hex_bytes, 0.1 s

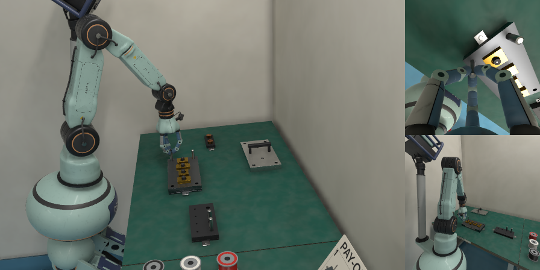R -187 742 1461, -1 100 -1, 44 0 -90, 6, tips 0 -11 146, 10 6 146, -9 5 146. Base. Camera 817, -3 42 91, 100 7 0

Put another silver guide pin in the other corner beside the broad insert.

7FA7F683C800800800F16800800800800800800800800800800800800
